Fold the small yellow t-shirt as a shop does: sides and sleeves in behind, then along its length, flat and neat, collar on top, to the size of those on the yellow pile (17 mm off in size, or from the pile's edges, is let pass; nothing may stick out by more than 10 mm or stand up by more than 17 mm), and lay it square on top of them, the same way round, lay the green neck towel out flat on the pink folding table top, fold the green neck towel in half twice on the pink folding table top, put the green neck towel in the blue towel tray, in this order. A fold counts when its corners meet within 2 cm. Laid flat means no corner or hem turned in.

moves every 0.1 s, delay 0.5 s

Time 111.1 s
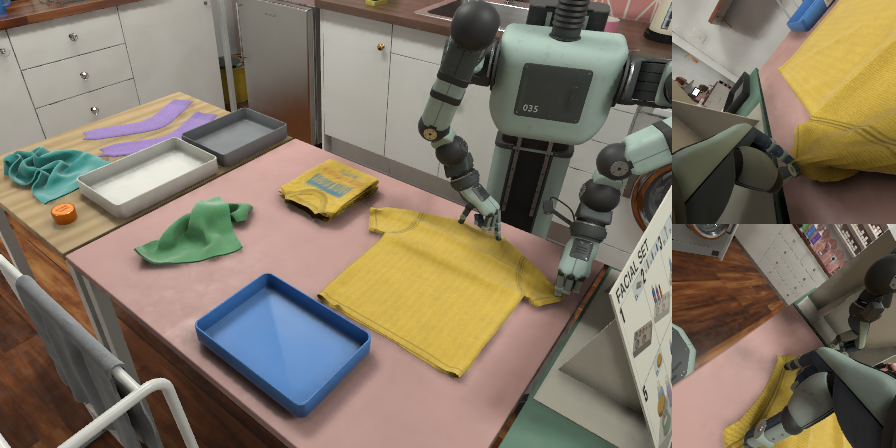C536 R585681489500600500575500434059t513490603i513586605m506537562r492534555e566569499 L612679435500600500549500587000t513467603i514455604m506462553r492464547e676586451

Ri499505498
R502500503i499505498 L501499502
R503500505i500505498 L502499503
R504500505 L502499503
R504500505i500501500 L502500504
R504499506i500499500 L502500504
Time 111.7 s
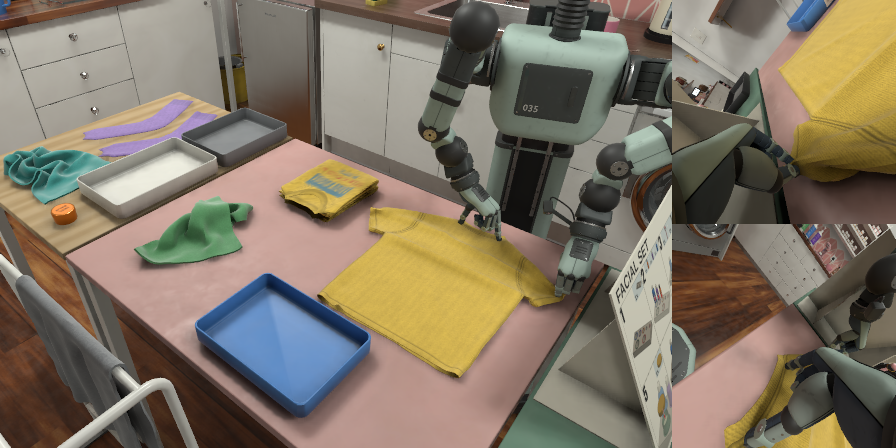C536 R586681490500600500575500434060t513490603i513587604m506537562r492534555e566569499 L612679435500600500549500587000t513467603i514455604m506462553r492464547e676586451

R504499506 L502499504
R504500505 L501499503e504503499
R504500505 L501499503
R504500505 L502500503
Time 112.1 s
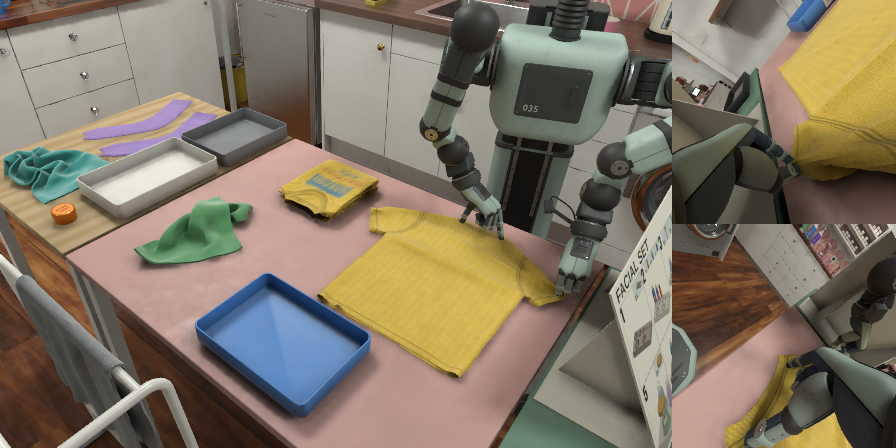C536 R587681491500600500575500434061t512490603i513590603m506537562r492534555e566569498 L613679436500600500549500587000t513467603i514455604m506462553r492464547e676586451

R503499504 L501499503
R502499504 L501499503
hold
hold
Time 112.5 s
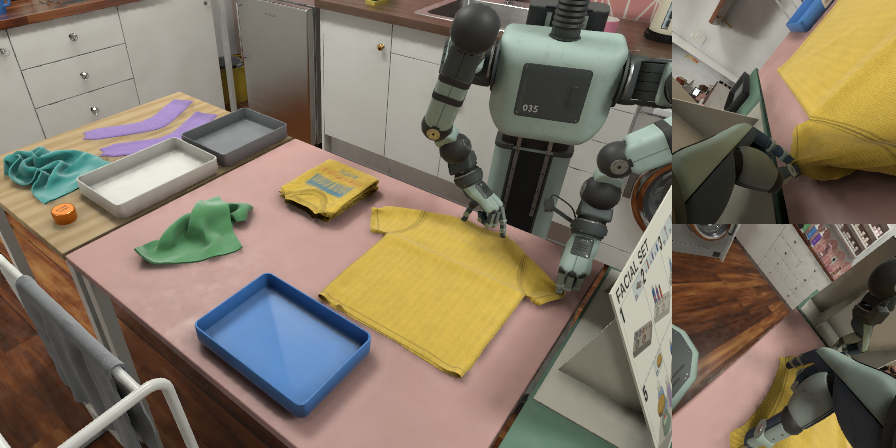C536 R589681493500600500575500434061t512489603i513589603m506537562r492534555e566569498 L613679437500600500549500587000t513467603i514455604m506462553r492464547e677586451

R500500501
hold
hold
hold
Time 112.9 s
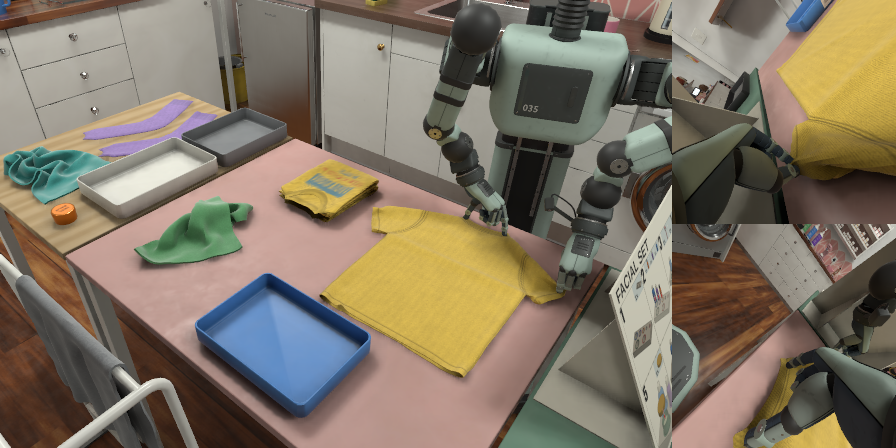C536 R590681495500600500575500434061t512489603i513589603m506537562r492534555e566569498 L614679438500600500549500587000t513467603i514455604m506462553r492464547e677586451

hold
L500499502
hold
hold
hold
L500500501
hold
hold
hold
hold
hold
hold
hold
hold
hold
hold
hold
hold
hold
hold
L500499501
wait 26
R500498501
R500497500
R499495500
R499494500
R498493499
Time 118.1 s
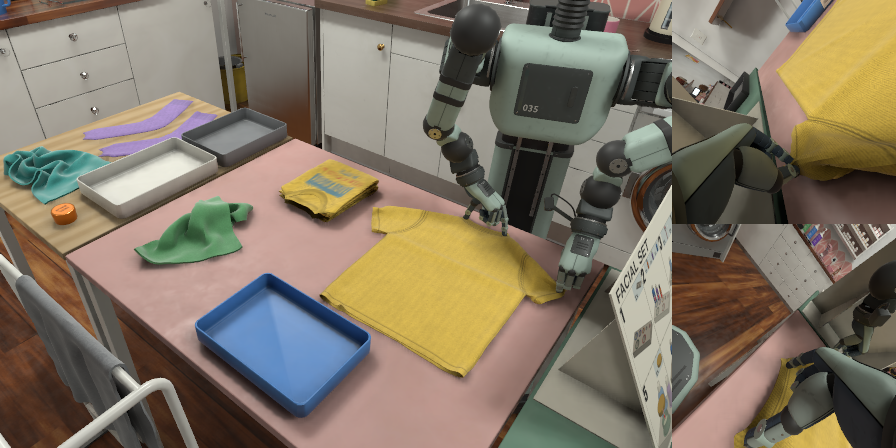C536 R590681495500600500575500434061t512489603i513589603m506537562r492534555e566569498 L613679438500600500549500587000t512467603i514455604m506462553r492464547e676586451

R497492497t500504502i500496502 Lt505468481
R496489493500502500500t500502501i500498501e502487508
R494487488500504500500t500504501i500496501e498483512
R491485484500506500500e500482514
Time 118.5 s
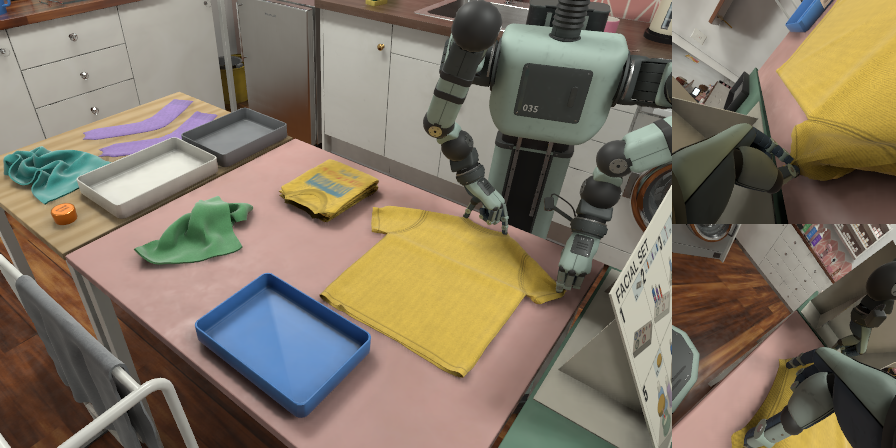C536 R589679494500600500575500434061t513489603i513589603m506537562r492534555e567568499 L613679438500600500549500587000t512467603i514455604m506462553r492464547e676586451

R489484480500507500500t500504500
R488484477500508500500t500504500i500498499
R488487475500509500500t500508502i500496501
R488491473500509500500t500502500i500504499
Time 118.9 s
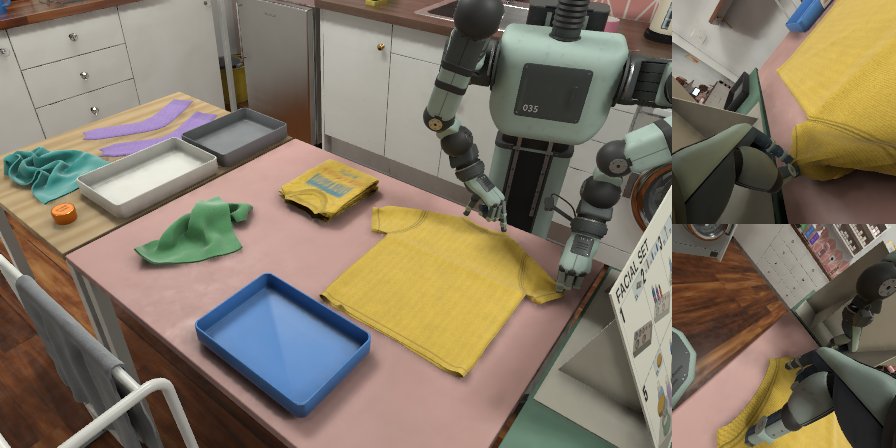C536 R587675491500600500573500432056t512492604i513585605m506537562r492534555e567562503 L613679438500600500549500587000t512467603i514455604m506462553r492464547e676586451

R488493472500510500500t500504500i500502499e503498501
R488495470500512500500i500502498e502499500
R489495467500514501500t500503500i500498499e501500500
R489496464499515501500t500504500i500496499e499502498
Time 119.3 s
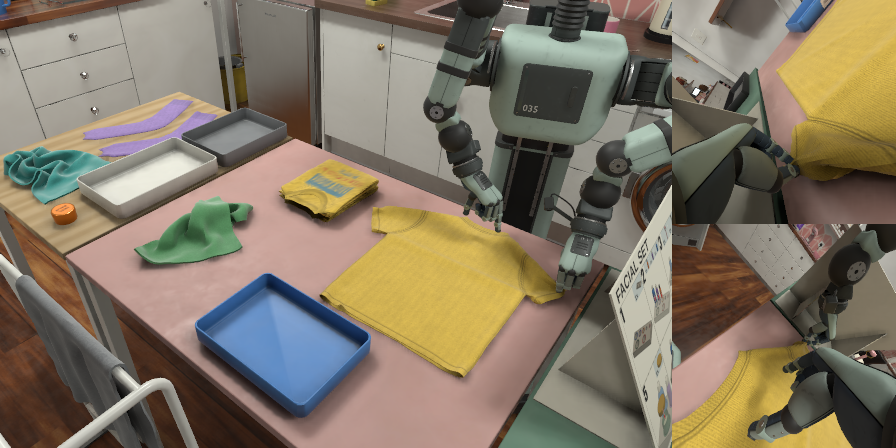C536 R582668480500600500564500423048t513497604i513578607m506537562r492534555e570555508 L613679438500600500549500587000t512467603i514455604m506462553r492464547e676586451

R489496461499516500500t500504500i500496498e496503497
R489496460500517500500t500504500i500502499e500506494
R489496460500517501500t500504500i500511499e506508492
R490498460500517501500e502511491
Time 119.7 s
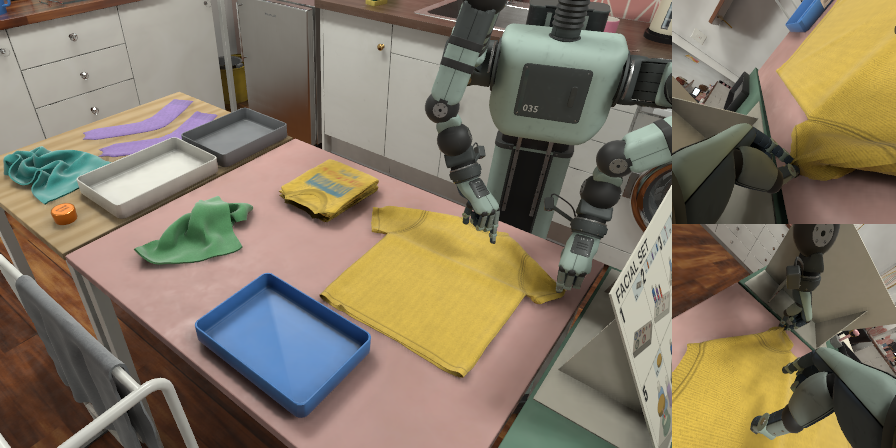C536 R577666469500600501552500414044t513501605i513578607m506537562r492534555e571555508 L613679438500600500549500587000t512467603i514455604m506462553r492464547e676586451

R491498460499517500500t500503500e497513490
R490498461499517500500t500503500e499514489
R490498463499516501500t500503500
R492499466500514501500
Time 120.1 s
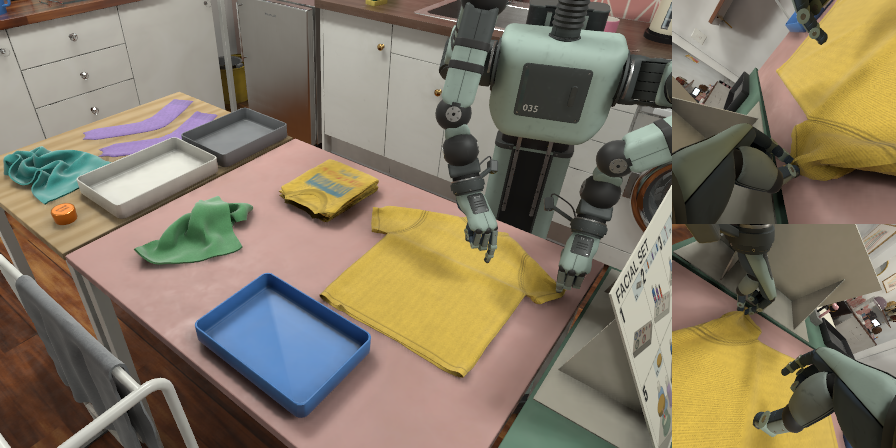C536 R572664449500600501526501403040t513506605i512579606m506537562r492534555e572556506 L613679438500600500549500587000t512467603i514455604m506462553r492464547e676586451

R493500467500513500500t500502500e495520487
R492502468499513500500e493522487
R491503468499514500500t500503500
R493504469500513501500t500506500
